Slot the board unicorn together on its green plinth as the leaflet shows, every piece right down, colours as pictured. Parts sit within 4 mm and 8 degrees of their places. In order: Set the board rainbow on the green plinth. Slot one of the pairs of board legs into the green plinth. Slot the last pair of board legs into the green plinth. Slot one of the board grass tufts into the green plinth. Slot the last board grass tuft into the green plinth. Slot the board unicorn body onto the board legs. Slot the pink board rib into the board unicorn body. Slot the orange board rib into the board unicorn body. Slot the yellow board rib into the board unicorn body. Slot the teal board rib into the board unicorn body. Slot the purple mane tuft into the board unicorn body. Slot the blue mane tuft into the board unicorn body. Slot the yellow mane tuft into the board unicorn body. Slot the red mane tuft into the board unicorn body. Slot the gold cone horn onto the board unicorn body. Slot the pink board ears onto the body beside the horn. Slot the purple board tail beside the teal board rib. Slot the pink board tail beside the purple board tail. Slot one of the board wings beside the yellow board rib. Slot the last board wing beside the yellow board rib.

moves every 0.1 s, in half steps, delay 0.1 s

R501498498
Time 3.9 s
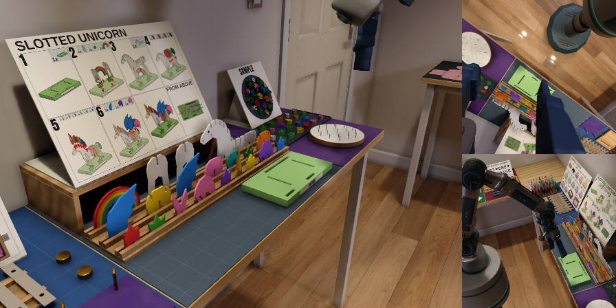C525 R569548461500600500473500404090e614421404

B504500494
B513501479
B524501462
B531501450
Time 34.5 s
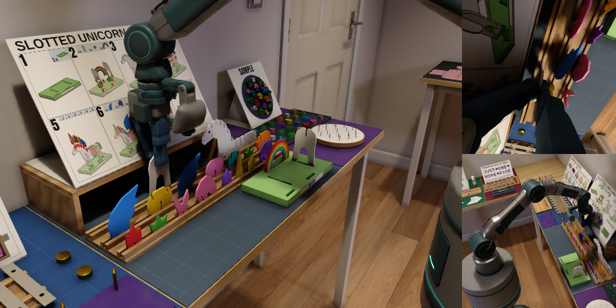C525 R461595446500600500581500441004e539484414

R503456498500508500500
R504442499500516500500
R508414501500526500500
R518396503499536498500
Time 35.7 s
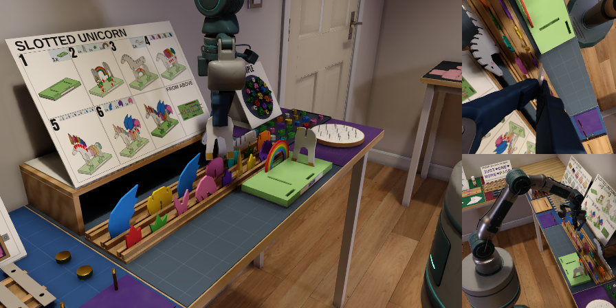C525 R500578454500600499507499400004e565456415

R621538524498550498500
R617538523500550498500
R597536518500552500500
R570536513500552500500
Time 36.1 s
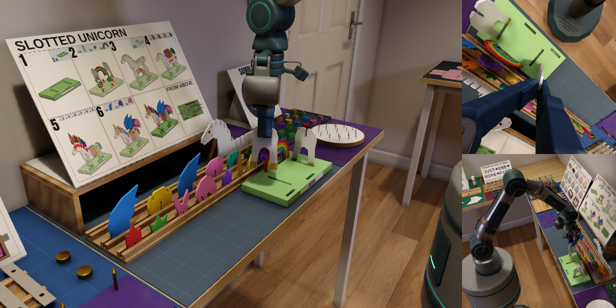C525 R524587459499600498470498405004e574452420

R538530507499552498500
R515524500499548498500
R505512497502530499500
hold
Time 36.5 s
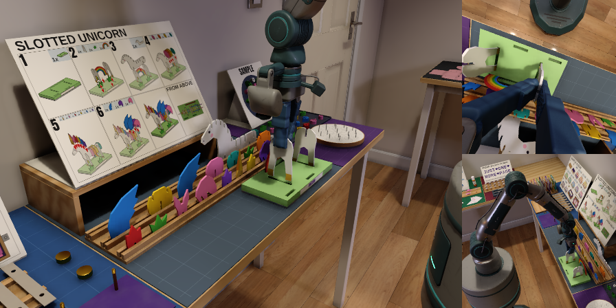C525 R529593460499600498441498420004e574453423

R500496497
hold
hold
hold
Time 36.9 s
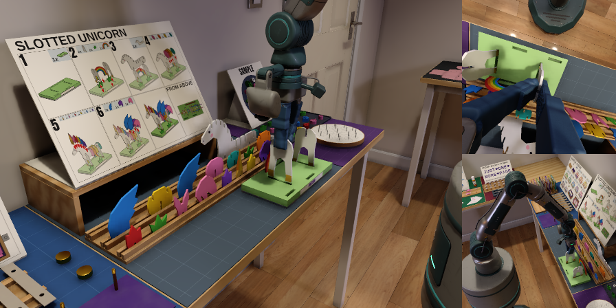C525 R529593460499600499441498420004e574453422

R500498497
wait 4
R502498499
R502500499
R500504500
R499506498
R500508497
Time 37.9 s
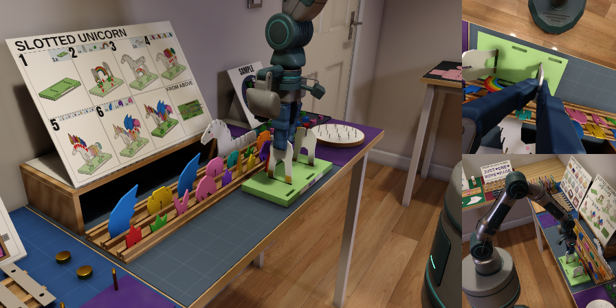C525 R529594460499600498441498420004e573454423

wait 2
R502502499
R502500499
R503500500
R506500501
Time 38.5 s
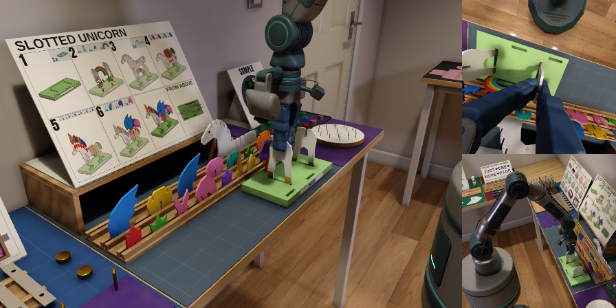C525 R529594460499600498441498420004e573454423

hold
hold
R500500497
R499502496
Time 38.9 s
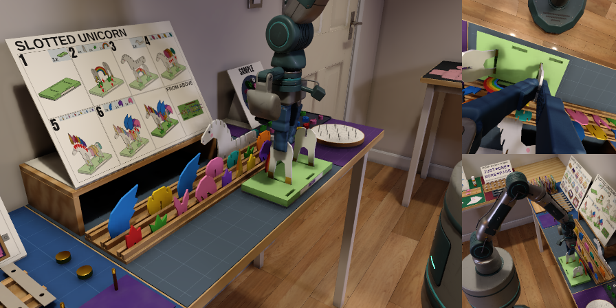C525 R529594461499600498441498420004e573454423

hold
hold
R500498497
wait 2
R500502497
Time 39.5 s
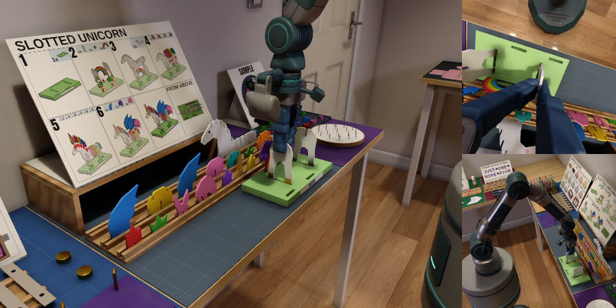C525 R529595460499600499441499420004e573454423

R500508497
hold
R502502499500500500507
R500498497
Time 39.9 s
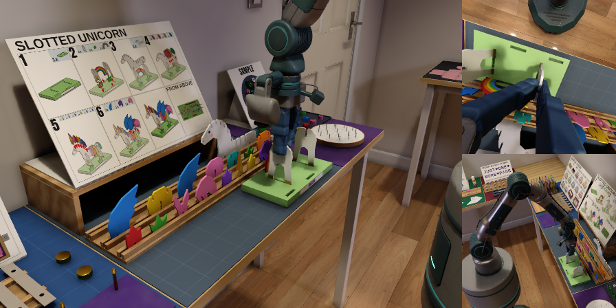C525 R529596460500600499441499420003e572455424

R500498497500500500510
R500498497500500500503
R500498497500500500495
hold
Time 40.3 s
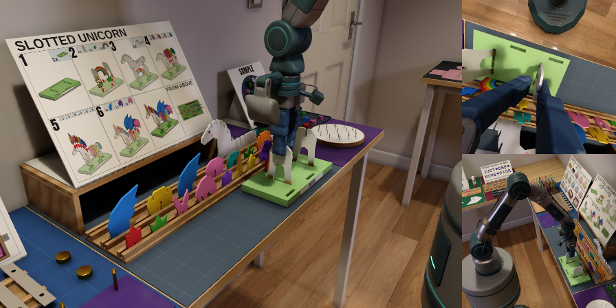C525 R529596460500600499441499420016e572455424

R499494496
R499484496
R500472497
R500460497
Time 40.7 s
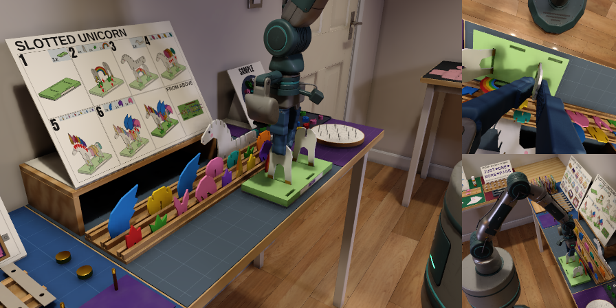C525 R528595460500600499441499420010e573454423

R500454497500504500500
R500466497500524500500
R499482496500544500500
R488494489500546500500
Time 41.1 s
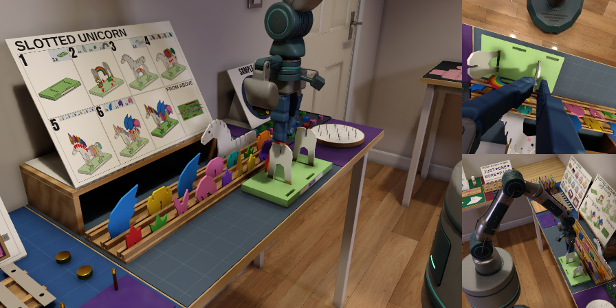C525 R528587460499600499432499427010e576451420

R471498478500538500500
R443506459500538500500
R418514440500540500500
R400520429500544500500
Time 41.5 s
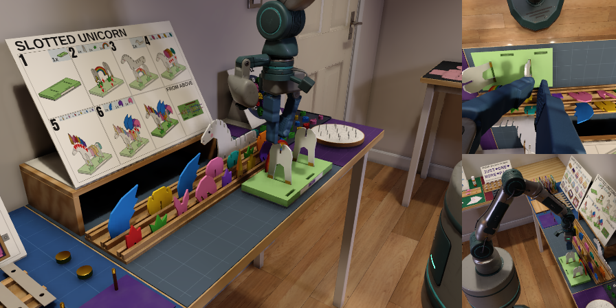C525 R519588454499600499413499452010e569453416

R395520423500546500500
R393520423499546502500
R394520422499546502500
R394520423500548502500
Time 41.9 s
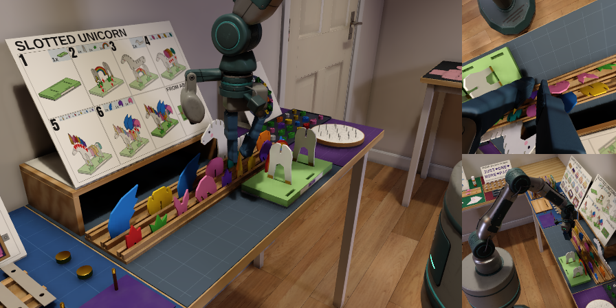C525 R497593438500600500401500483010e555461409

R392518425500548502500
R394518425500548502500
R399520428500546502500
R418524442498546502500
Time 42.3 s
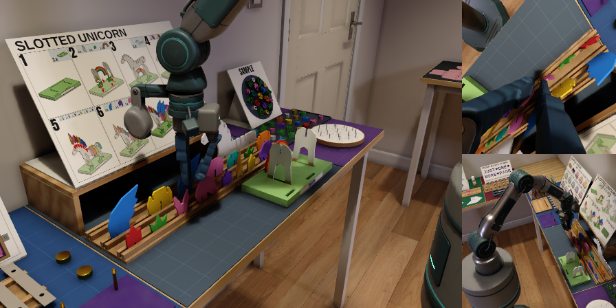C525 R474598422501600500402501519010e542472401

R441526459499548502500
R468524479499550503500
R488520492499548503500
R500510500499530503500
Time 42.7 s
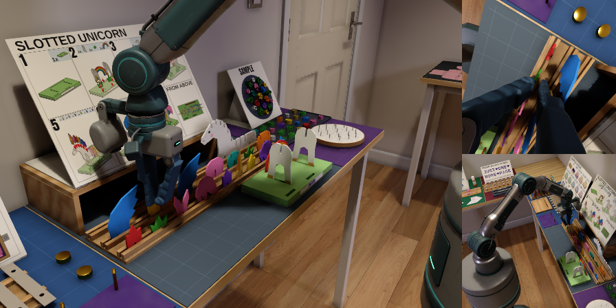C525 R463603414501600500415501552010e536480399

R503502501
hold
R501496502500500500500
R501496502
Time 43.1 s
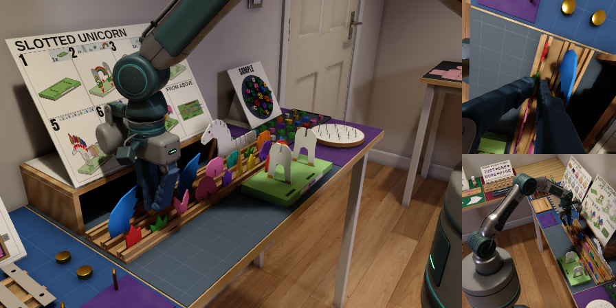C525 R463605414500600500419500559010e536480399

hold
hold
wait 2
R504496502
hold
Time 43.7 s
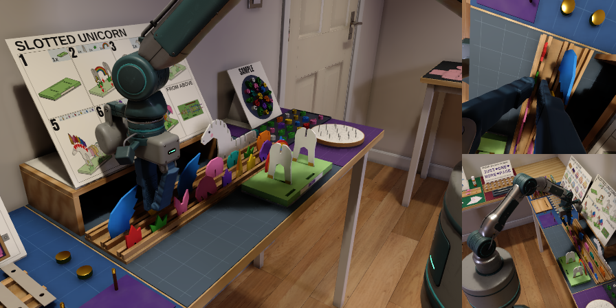C525 R463604414500600500420500559010e536480399

hold
hold
R504512499
R506528498
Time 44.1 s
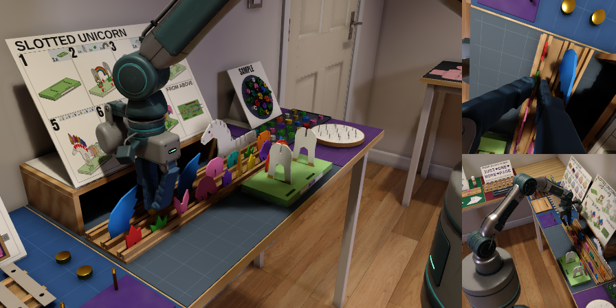C525 R463605414500600500420500559010e536481399

R506536498
R506534498
R506528498
R506520498
